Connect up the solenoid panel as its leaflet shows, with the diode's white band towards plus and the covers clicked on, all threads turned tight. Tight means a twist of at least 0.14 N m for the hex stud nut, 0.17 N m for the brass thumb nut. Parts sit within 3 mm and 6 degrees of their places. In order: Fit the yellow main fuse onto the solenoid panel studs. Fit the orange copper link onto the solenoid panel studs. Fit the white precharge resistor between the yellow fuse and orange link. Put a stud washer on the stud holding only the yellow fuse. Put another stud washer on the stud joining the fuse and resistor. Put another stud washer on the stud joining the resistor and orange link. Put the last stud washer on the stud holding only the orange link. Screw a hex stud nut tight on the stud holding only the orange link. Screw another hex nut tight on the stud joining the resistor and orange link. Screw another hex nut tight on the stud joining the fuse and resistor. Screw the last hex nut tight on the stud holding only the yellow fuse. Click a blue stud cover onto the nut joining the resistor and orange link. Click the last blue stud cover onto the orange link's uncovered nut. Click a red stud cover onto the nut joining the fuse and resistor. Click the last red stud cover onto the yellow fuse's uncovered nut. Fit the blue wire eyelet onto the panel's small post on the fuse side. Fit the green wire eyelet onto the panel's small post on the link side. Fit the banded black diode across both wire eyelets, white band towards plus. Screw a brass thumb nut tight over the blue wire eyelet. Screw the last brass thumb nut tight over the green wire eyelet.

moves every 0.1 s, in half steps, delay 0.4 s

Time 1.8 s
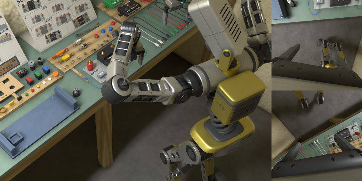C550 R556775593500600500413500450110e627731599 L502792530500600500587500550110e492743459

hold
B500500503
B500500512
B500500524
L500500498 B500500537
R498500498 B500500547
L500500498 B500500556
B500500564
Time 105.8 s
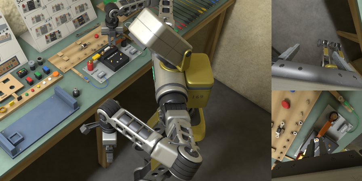C550 R480834614500600500598500521015e547777642 L487792431500600500495500600110e545744390

R500500500500386502500e502502498
R500500500500384500500 Le503492504
R500500500500384500500
R500500500500384500500e500502498
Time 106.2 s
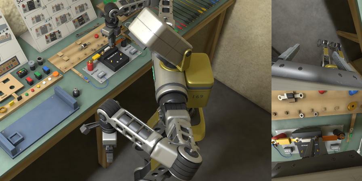C550 R480834614500600500546500589015e547778642 L487792431500600500495500600110e545744390

R500500502500386500500
R500500500500386502500
R500500500500384502500
R500500500500384500500e500504500
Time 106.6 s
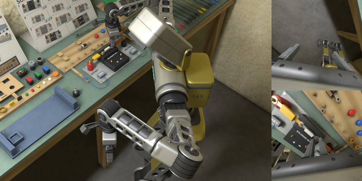C550 R480834614500600500462500592015e547777642 L487792431500600500495500600110e546743390

R500500500500386500500
R500500500500386500500
R500500500500384500500
R500500500500384502500
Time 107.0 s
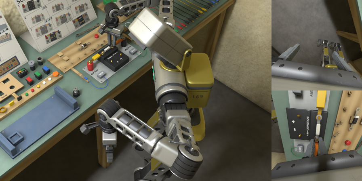C550 R480834614500600500405500530015e547777642 L487792431500600500495500600110e546743390

R500500500500384502500e500504500 Le500500498
R500500500502384500500
R498500500502386500500
R500500500500386500500
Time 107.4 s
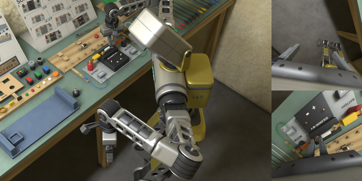C550 R480834614500600500416500447015e547778642 L487792431500600500495500600110e546744390

R500500500500392500500
R500508500500432500500
R500516500
hold
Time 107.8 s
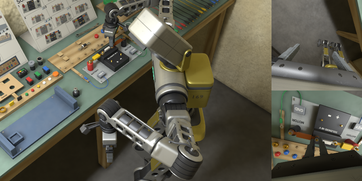C550 R480834614500600500486500401015e547778642 L487792431500600500495500600110e546744390

R500504500500500500500
R500500500
hold
R500500500500502500485
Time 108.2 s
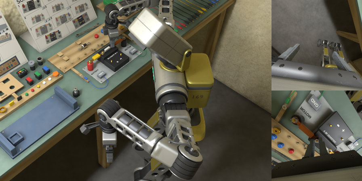C550 R480836614500600500527500404015e547777642 L487792431500600500495500600110e546744390

R500500500500504500500
R500500500500514500500
R500500500500552500500e502508500 Le500500498
R500500500500592500500
R500500500500610500500
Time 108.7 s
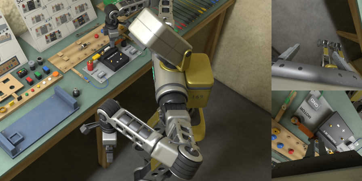C550 R480836614500600500526500404012e547777642 L487792431500600500495500600110e546744390

R500500500500614500500
R500500500500616500500
R500500500500616500500e500502498
R500500500500614500500
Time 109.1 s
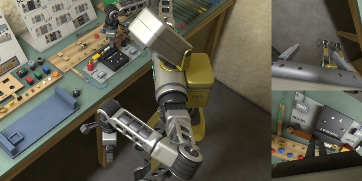C550 R480836614500600500479500402012e547778642 L487792431500600500495500600110e545744390

R500500500500614500500
R500500500498614500500
R500500500498614500500e502506500 Le500500498
R500500500500616500500
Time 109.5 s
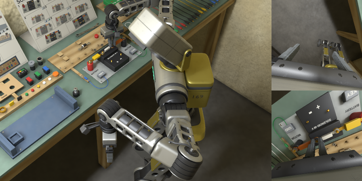C550 R480836614500600500411500454012e547778642 L487792431500600500495500600110e545744390

R500500500500616500500
R500500500500614500500
R500500500498614500500
R500500500498614500500e500502498
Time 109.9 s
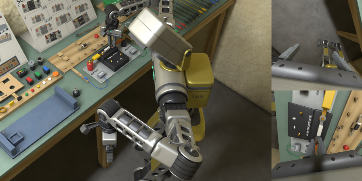C550 R480837614500600500407500537012e547778642 L487792431500600500495500600110e545744390

R500500500500614498500
R500500500500614498500
R500500500500616500500e502504500 Le500500498
R500500500500616500500
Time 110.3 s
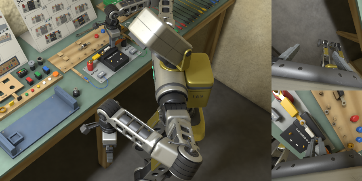C550 R480837614499600500468500595012e547778642 L487792431500600500495500600110e545744390

R500500500500614500500
R500500500500614500500
R500500500500614500500
R500500500498614500500e502504498
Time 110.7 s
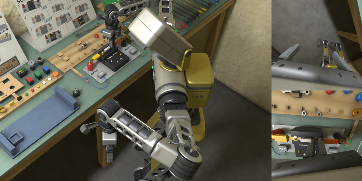C550 R480837614500600500552500585012e547778642 L487792431500600500495500600110e545744390

R500500500498608500500
R500500500500568500500
hold
hold
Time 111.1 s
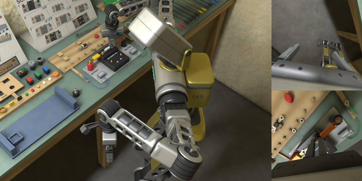C550 R480837614500600500599500516012e546778642 L487792431500600500495500600110e545744390

R500500500500500500500
R500500500500500500510
R500500500500500500503
R500498500
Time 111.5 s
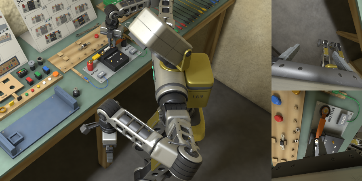C550 R480837614500600500597500475012e547778642 L487792431500600500495500600110e545744390

R500490500
R500484500500492500500
R500488500500452500500
R500496500500408500500
R500500500500388500500e500504498
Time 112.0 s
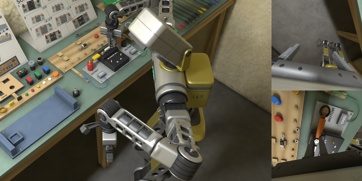C550 R480837614500600500597500475015e547778642 L487792431500600500495500600110e545744390

R500500500500386500500 Le502494502
R500500500500386500500
R500500500500384500500e502504498
R500500500500384502500
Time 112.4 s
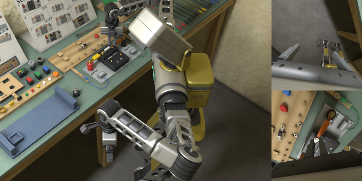C550 R480834614500600500599500511015e547778642 L487792431500600500495500600110e545744390

R500500500500384502500
R500500500502384500500
R500500500502386500500
R500500500500386500500
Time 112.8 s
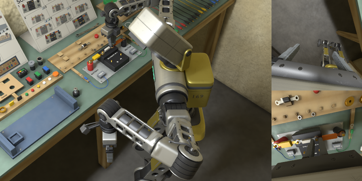C550 R480834614500600500556500583015e547778642 L487792431500600500495500600110e545743390

R500500500500384500500e502506500 Le500498500
R500500502500384500500
R500500500500386500500
R500502500500386500500
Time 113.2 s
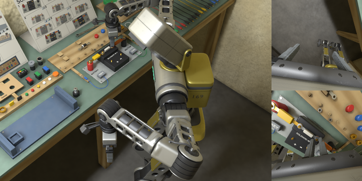C550 R480834614500600500472500596015e546778642 L487792431500600500495500600110e546744390

R500500500500384500500
R500500500500384500500e502502498
R500500500500384500500
R500500500500386500500
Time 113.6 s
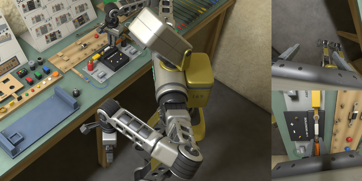C550 R480834614500600500409500541015e547778642 L487792431500600500495500600110e546743390

R500500500500386500500
R500500500500384500500e500502498
R500500500500384500500
R500500500500384500500
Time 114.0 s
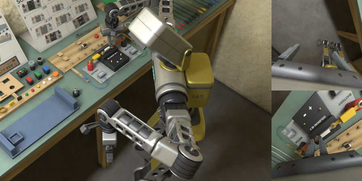C550 R480834614500600500410500456015e547778642 L487792431500600500495500600110e546743390

R500500500500394500500
R500508500500434500500
R500516500500476500500e502506498
R500514500
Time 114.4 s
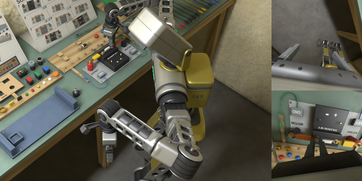C550 R480834614500600500476500403015e547778642 L487792431500600500495500600110e546743390

hold
hold
hold
R500500500500504500485
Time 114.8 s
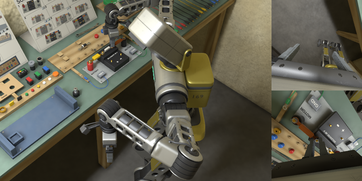C550 R480836614500600500527500404015e547778642 L487792431500600500495500600110e546744390

R500500500500514500500
R500500500500552500500
R500500500500590500500
R500500500500608500500
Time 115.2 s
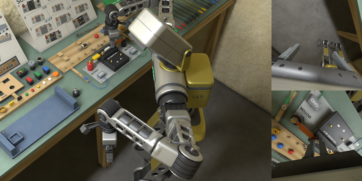C550 R480837614500600500527500404015e547778642 L487792431500600500495500600110e546744390

R500500500500612500500
R500500500500612500500e500506500 Le500500498
R500500500500612500500
R500500502500612500500
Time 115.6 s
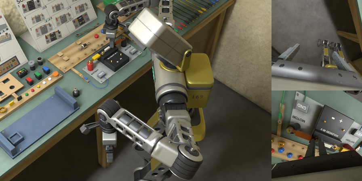C550 R480837614500600500480500402012e547778642 L487792431500600500495500600110e546744390

R500500502500612500500
R500500500500612500500
R500500500498612500500e500502498
R500500500498612500500
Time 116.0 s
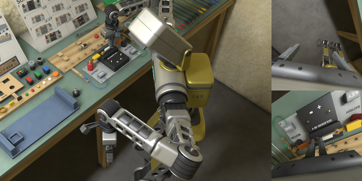C550 R480837614500600500413500451012e547778642 L487792431500600500495500600110e546744390

R500500502500612500500
R500500502500612500500e500504500 Le500500498
R500500500500614498500
R500500500500614498500
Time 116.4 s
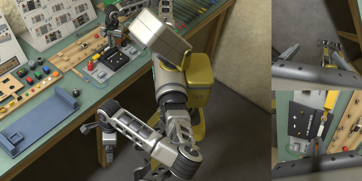C550 R480837614500600500405500533012e547778642 L487792431500600500495500600110e545744390

R500500500500612500500
R500500500500612500500
R500500500500612500500e504506497
R500500500500612500500
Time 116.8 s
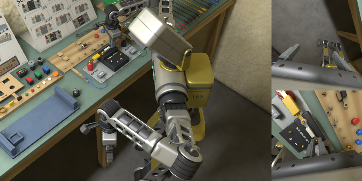C550 R480837614500600500463500593012e547778642 L487792431500600500495500600110e545744390

R500500500500612500500
R500500500500612500500
R500500500498612500500
R500500500498612500500e502502498
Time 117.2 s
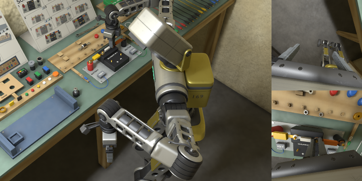C550 R480837614500600500545500589012e546778642 L487792431500600500495500600110e545744390

R500500500500608500500
R500500500500588500500
R500500500500562500500
R500500500500532500500
